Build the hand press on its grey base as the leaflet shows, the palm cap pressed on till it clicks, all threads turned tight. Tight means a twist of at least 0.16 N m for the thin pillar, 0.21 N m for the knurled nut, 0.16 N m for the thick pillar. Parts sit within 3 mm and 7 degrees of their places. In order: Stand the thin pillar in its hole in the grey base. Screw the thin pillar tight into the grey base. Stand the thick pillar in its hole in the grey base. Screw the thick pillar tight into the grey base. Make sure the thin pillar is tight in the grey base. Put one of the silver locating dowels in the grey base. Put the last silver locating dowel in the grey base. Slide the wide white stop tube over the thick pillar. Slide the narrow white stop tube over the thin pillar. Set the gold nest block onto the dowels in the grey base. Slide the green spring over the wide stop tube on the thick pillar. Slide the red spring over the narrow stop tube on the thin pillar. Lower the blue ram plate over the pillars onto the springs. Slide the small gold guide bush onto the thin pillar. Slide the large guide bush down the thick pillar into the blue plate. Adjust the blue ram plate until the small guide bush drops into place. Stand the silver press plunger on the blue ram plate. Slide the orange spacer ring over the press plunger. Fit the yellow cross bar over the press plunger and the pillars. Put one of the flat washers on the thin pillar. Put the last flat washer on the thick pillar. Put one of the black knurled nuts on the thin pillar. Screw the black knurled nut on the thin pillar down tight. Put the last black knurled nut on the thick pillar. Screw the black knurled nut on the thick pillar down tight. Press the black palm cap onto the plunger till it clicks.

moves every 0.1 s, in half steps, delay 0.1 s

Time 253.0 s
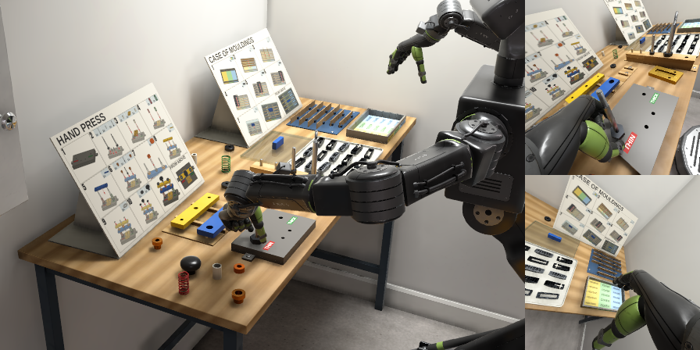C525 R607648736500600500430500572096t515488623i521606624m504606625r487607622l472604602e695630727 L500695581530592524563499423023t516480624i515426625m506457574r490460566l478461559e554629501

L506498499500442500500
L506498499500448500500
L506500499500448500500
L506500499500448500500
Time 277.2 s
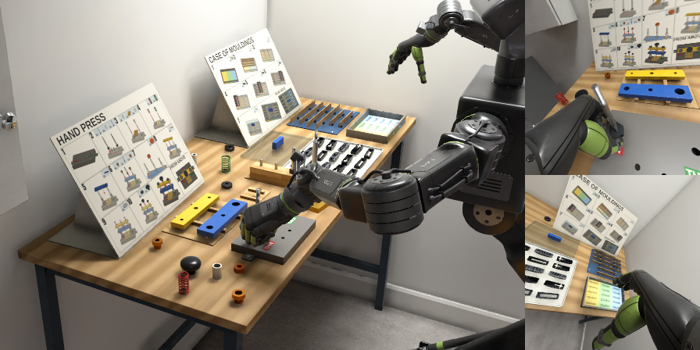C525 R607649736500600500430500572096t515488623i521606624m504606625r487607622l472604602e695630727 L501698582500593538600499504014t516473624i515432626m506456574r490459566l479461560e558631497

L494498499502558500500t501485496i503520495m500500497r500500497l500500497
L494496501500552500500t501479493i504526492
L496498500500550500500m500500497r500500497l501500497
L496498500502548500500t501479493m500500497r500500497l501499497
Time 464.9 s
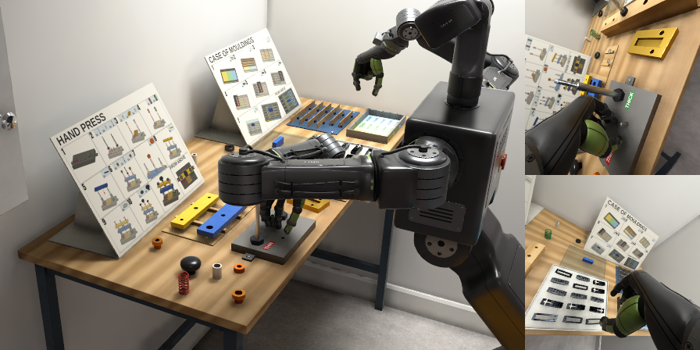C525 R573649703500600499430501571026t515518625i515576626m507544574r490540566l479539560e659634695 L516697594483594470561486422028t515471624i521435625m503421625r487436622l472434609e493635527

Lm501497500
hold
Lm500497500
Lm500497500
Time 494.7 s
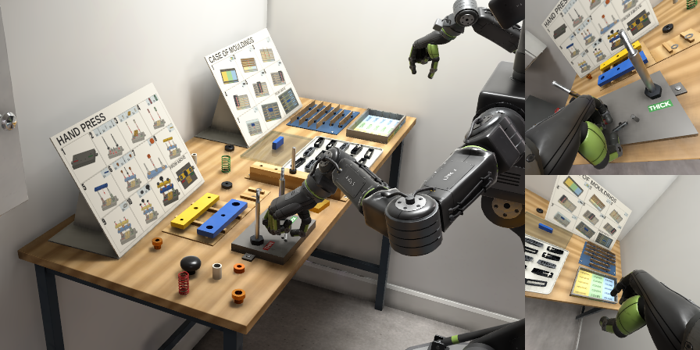C525 R620648745500600499430501572026t515518625i515576626m507544574r490540566l479539560e706634736 L517700585500600500599500486008t517469606i518436607m506456574r490460566l479461559e568646509

L499510498
L500510500
L499510498
L500508500
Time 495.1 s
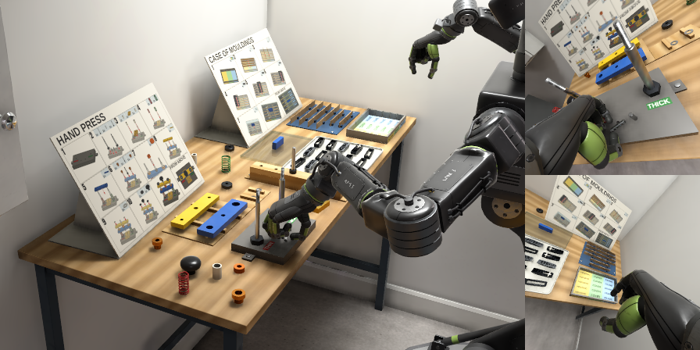C525 R620648745500600499430501572026t515518625i515576626m507544574r490540566l479539560e706634736 L517703585500600500599500486008t517469606i518436607m506456574r490460566l479461559e568647510

L500508500
L500506500
L500498500i500500501
hold
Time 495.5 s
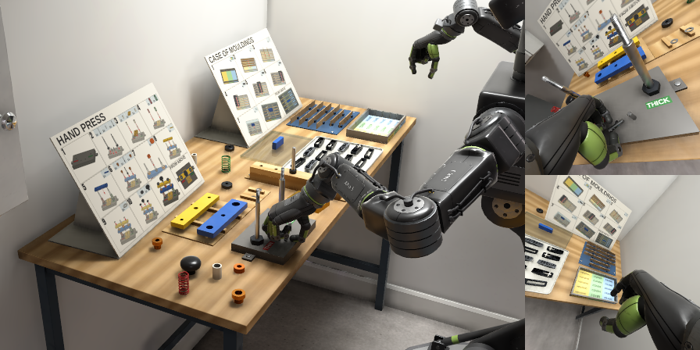C525 R620648745500600499430500572026t515518625i515576626m507544574r490540566l479539560e706634736 L517703585500600500599500486008t517469606i518436607m506456574r490460566l479461559e568647510

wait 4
Lt500498501i500502501
L502500499t500496500i500505500
Lt500496500
Lt500497500i500505500
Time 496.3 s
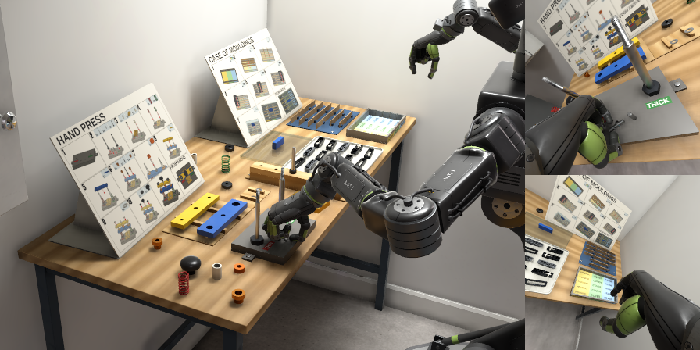C525 R620648745500600499430501572026t515518625i515576626m507544574r490540566l479539560e706634736 L517703585500600500599500486004t517467606i518440608m506456574r490460566l479461559e568647510

Lt500498500i500505500
Lt500498500
Lt500503500i500505500
Lt500502500i500501500
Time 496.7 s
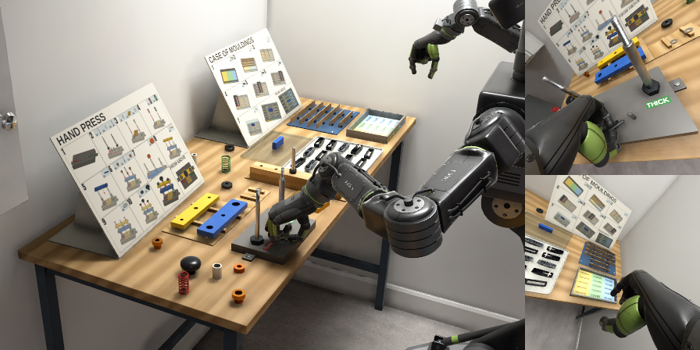C525 R620648745500600499430501572026t515518625i515576626m507544574r490540566l479539560e706634736 L517703585500600500599500486000t517464606i519444608m506456574r490460566l479461559e568647510

L499502498t500499499i500502499m500500499l500500499
Lt501496498i501502498m500500497r500500497l500500497
Lt501496498i501503498
Lm500500497r500500497
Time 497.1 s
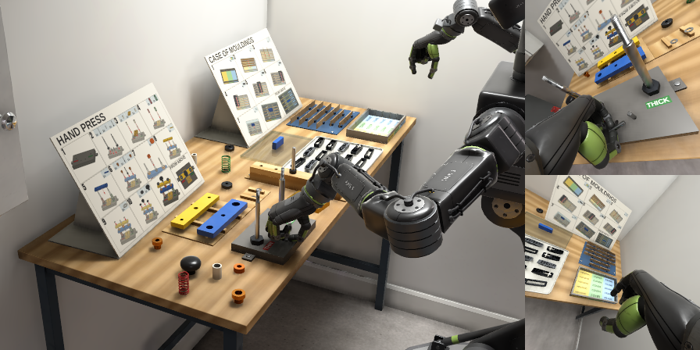C525 R620648745500600499430501572026t515518625i515576626m507544574r490540566l479539560e706634736 L517703585500600500599500486000t518465606i519446607m507456572r490460564l479461558e568647509

Lt500497499i500503499m500500497r500500497l501499498
L500502500m500500497l501499498
Lm500500497r500500497l500499498
L500502500m500500497l500500498
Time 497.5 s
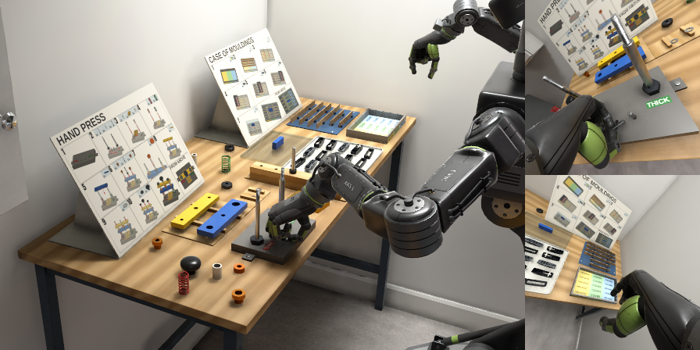C525 R620648745500600499430501572026t515518625i515576626m507544574r490540566l479539560e706634736 L517703585500600500599500486000t518465606i519446607m507456569r490460561l479460555e568647509

hold
Lm500500497r500499498l500499498
hold
hold
L500498500m500499499r499498499
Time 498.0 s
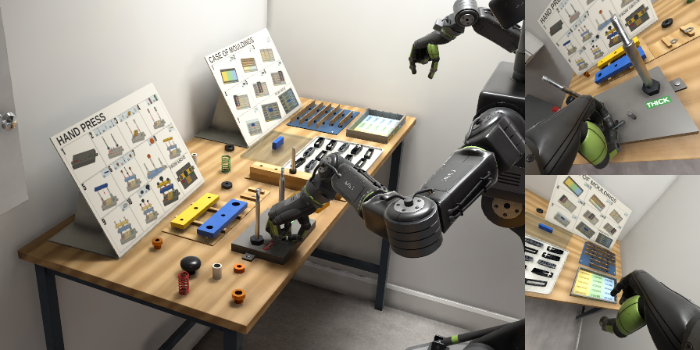C525 R620648745500600499430500572026t515518625i515576626m507544574r490540566l479539560e706634736 L517703585500600500599500486000t518465606i519446607m507456565r490459558l478459552e568647510

L500492500
L500486500
L500482500
L499480498
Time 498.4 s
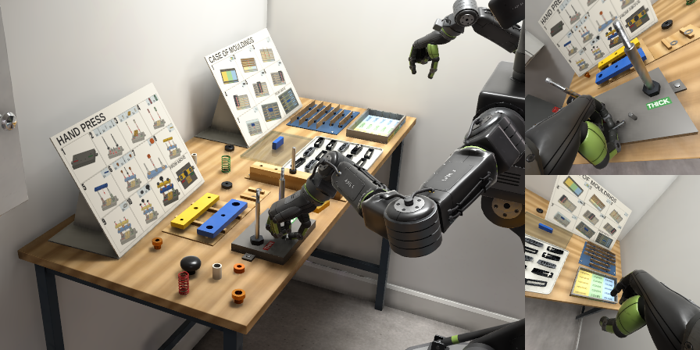C525 R620648745500600499430501572026t515518625i515576626m507544574r490540566l479539560e706634736 L517701585501600500599499486000t518465606i519446607m507455564r490458557l478459552e568647509

L499480498
L500486500
hold
hold
